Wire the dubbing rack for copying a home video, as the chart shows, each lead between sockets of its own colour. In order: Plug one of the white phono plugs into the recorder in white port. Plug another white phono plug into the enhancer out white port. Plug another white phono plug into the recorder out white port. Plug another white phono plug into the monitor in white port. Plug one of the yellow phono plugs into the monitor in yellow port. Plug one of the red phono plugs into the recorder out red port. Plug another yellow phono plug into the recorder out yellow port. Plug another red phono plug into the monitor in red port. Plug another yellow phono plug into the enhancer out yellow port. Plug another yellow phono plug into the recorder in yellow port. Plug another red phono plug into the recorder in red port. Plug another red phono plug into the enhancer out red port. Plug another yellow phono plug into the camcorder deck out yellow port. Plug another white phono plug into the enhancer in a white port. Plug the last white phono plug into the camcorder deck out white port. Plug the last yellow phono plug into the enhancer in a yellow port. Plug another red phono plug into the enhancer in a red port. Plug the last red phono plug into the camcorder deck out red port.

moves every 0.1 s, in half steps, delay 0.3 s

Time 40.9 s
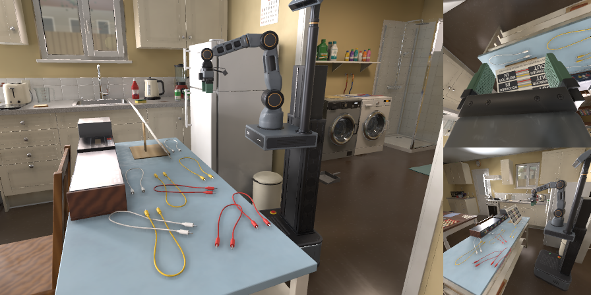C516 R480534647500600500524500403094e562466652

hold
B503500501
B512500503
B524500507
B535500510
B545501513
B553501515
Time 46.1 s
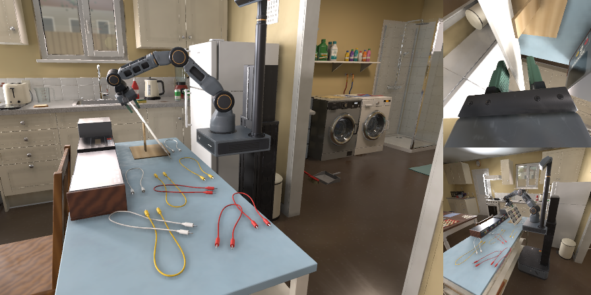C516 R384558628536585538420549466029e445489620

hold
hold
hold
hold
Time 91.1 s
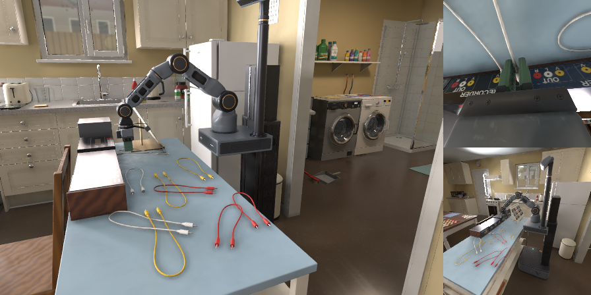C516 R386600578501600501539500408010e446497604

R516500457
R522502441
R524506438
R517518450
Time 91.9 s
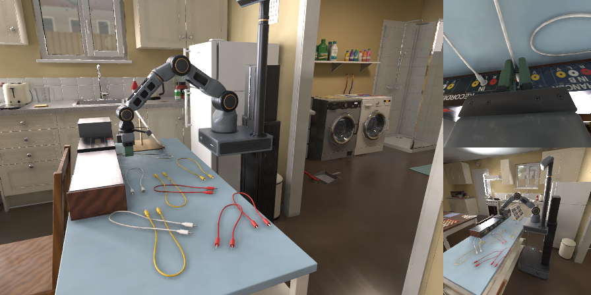C516 R391605563501600501539501408010e447500596

R500506500
R500502500
hold
hold
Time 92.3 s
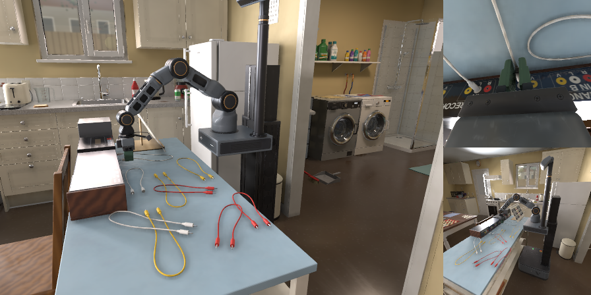C516 R391607562501600500539500408010e446502595

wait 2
R498500499
R494500499
R490502497
R488500496
R489500494
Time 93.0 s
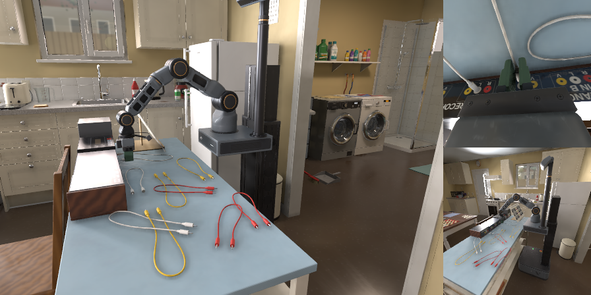C516 R391607562501600500539500408010e446502595

R491500495
R490500497
R488500496
R487500495
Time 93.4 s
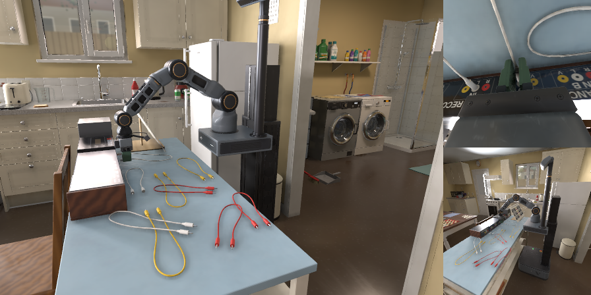C516 R388607562501600500539500408010e445504595

R485498494
R485498494
R483498493
R481500492
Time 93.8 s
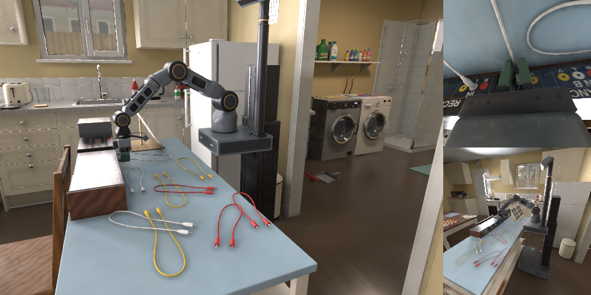C516 R387607561501600500539500408010e444506594

hold
hold
R496498500
R501498503
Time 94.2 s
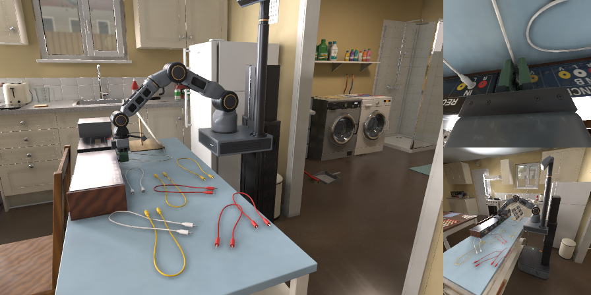C516 R386607560502600501539500408010e443507594

hold
hold
R500498500
hold
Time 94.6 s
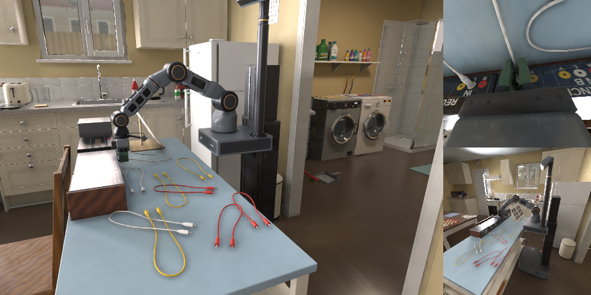C516 R386607560501600500539500408010e444506594

hold
hold
R500500500
hold
hold
hold
R500500500500500500510
R500500500500500500506
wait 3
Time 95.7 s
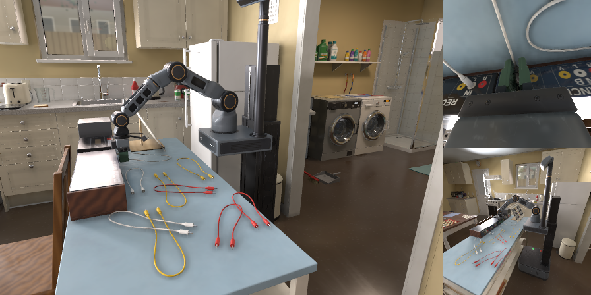C516 R386607560501600500539500408010e444506594

hold
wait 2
R504472505
R505444512500504500523
R496432534500516500500
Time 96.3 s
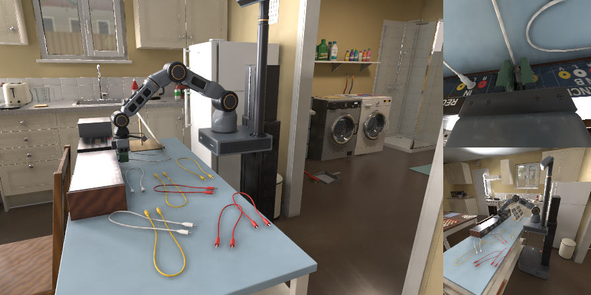C516 R386607560501600500539500408016e444506594

R483430559501528503500
R471428577500538504500
R462426584500544504500
R454428587500546504500
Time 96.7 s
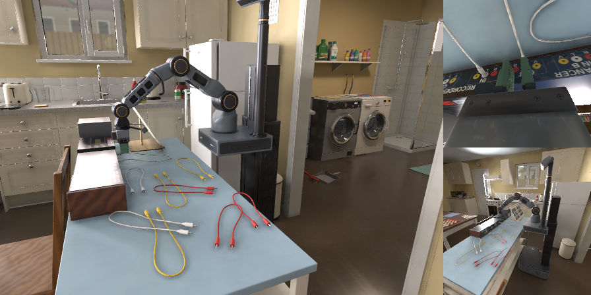C516 R385594567500600500528500404023e447497600

R450426587500546504500
R452426588502546505500
R454428587502546505500
R461430588502546505500
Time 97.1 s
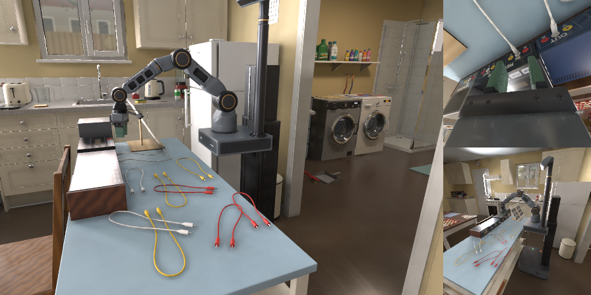C516 R375578586496600500495500400039e449490610

R466432591503546508500
R471432598505548507500
R478434602506548506500
R485438605511548501500
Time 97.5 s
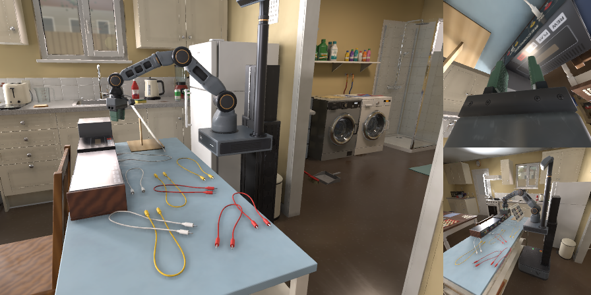C516 R366562605492600503460500408039e450487618

R496442611515550497500
R507454612520548492500
R515462614521548491500
R520478612517546489500
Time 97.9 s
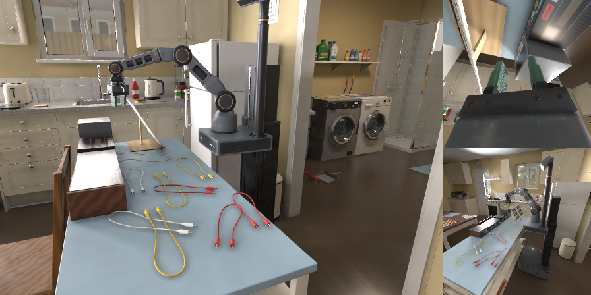C516 R363548628494599513430505429039e450487626

R518496600515540488500
R503518558513524484500
R490532515509508482500
R489528494509500482500
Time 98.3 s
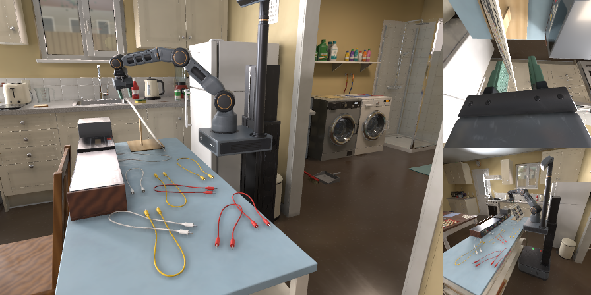C516 R366543654510596527411521460039e446490633

R497514496508498484500
hold
R500502500502500496500
hold
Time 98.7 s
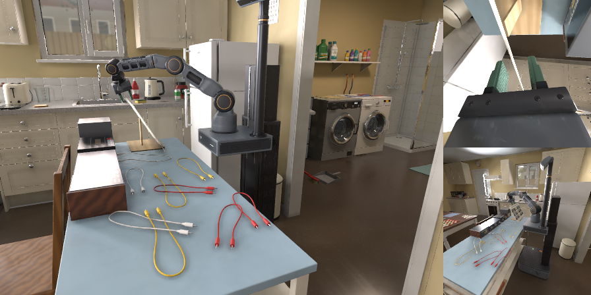C516 R365548654521592532413533463039e439500633

hold
hold
R510512503501500494500
R519526508504500488494
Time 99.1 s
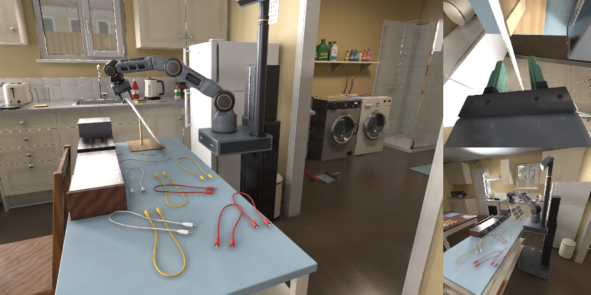C516 R365548654523592533414534463039e438501633

R522534509506500485500
R522534509508500484490
R520534508507500486500
R517528507505500487500
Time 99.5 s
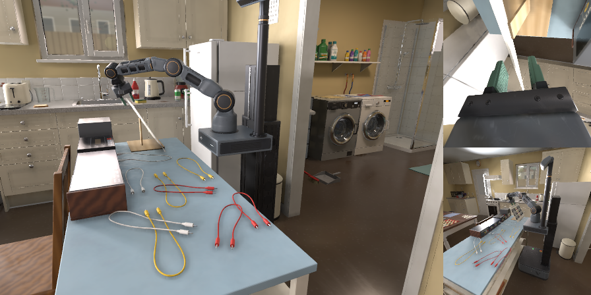C516 R368553655529589535416541464034e438502633

R511514506
R504504502
hold
R500500500500500500470
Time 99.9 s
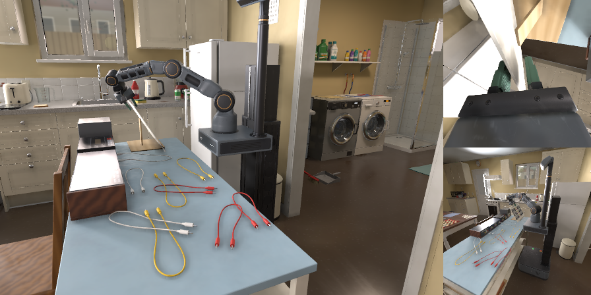C516 R372558657537585538421550466029e437503633

hold
R500500500
hold
hold
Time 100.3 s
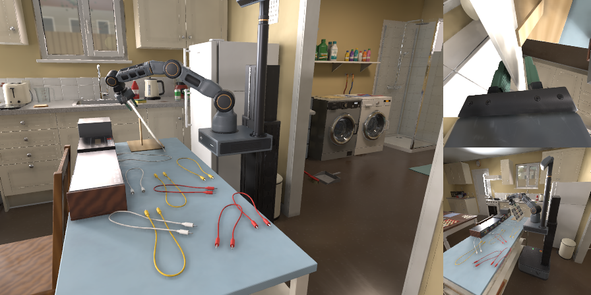C516 R372558657537585538420550466028e437503633

hold
hold
hold
hold
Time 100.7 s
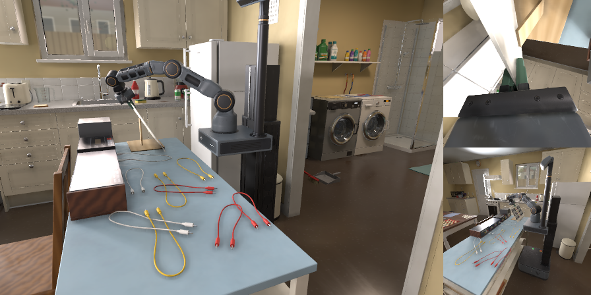C516 R372558657537585538420550466003e437503633

hold
R509482500
R522464500
R549466501
R572484500
R586494500
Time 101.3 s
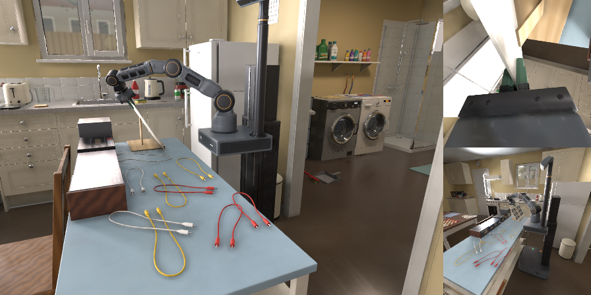C516 R374555657536585538420549465003e439499633

R589494499
R586496500
R577498500
R557504499
